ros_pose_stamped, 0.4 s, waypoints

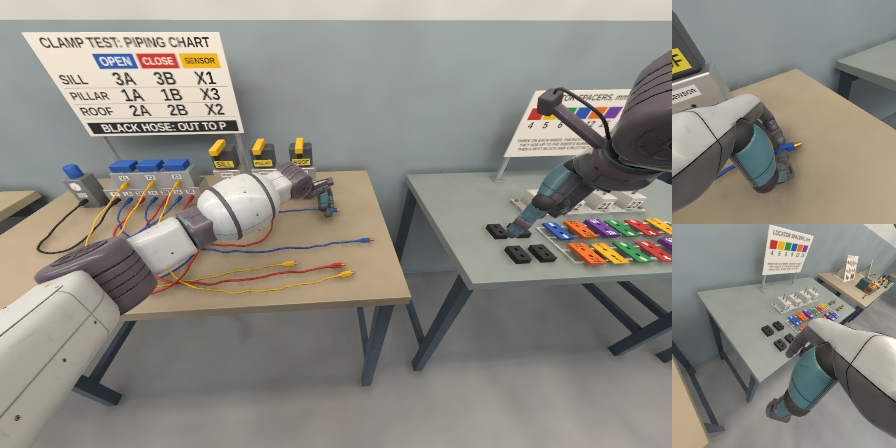R 540 -393 258, 14 17 -98, 50 -86 -7, 60, tips 22 3 153, 21 113 154, 9 54 92. L 937 -38 -1, -1 -34 -94, -99 13 -4, 2, tips 25 -40 133, 27 -71 135, 9 -54 92. Base. Head -4 40. Camera 227 -6 531, 76 -5 -64, -7 -100 0
right_pose: {position: {x: 0.5401, y: -0.3925, z: 0.2576}, orientation: {x: -0.961, y: -0.253, z: -0.091, w: 0.063}}
right_gripper: {position: 0.0604}
right_thumb: {thumb_x: 0.0216, thumb_y: 0.0025, thumb_z: 0.1528}
right_index: {index_x: 0.0214, index_y: 0.1129, index_z: 0.1545}
right_middle: {middle_x: 0.0090, middle_y: 0.0538, middle_z: 0.0923}
left_pose: {position: {x: 0.9373, y: -0.0377, z: -0.0007}, orientation: {x: 0.648, y: -0.741, z: 0.128, w: 0.119}}
left_gripper: {position: 0.0023}
left_thumb: {thumb_x: 0.0247, thumb_y: -0.0399, thumb_z: 0.1327}
left_index: {index_x: 0.0274, index_y: -0.0710, index_z: 0.1350}
left_middle: {middle_x: 0.0090, middle_y: -0.0543, middle_z: 0.0915}
base: {forward: 0.0000, left: 0.0000, turn_left: 0.000}
head: {pan: -0.070, tilt: 0.699}

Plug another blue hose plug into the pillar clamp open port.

right_pose: {position: {x: 0.5402, y: -0.3923, z: 0.2574}, orientation: {x: -0.961, y: -0.253, z: -0.091, w: 0.063}}
right_gripper: {position: 0.0607}
right_thumb: {thumb_x: 0.0215, thumb_y: 0.0026, thumb_z: 0.1528}
right_index: {index_x: 0.0214, index_y: 0.1131, index_z: 0.1545}
right_middle: {middle_x: 0.0090, middle_y: 0.0542, middle_z: 0.0919}
left_pose: {position: {x: 0.9088, y: -0.0212, z: 0.0334}, orientation: {x: 0.697, y: -0.691, z: 0.129, w: 0.141}}
left_gripper: {position: 0.0000}
left_thumb: {thumb_x: 0.0246, thumb_y: -0.0450, thumb_z: 0.1318}
left_index: {index_x: 0.0276, index_y: -0.0660, index_z: 0.1339}
left_middle: {middle_x: 0.0090, middle_y: -0.0538, middle_z: 0.0848}
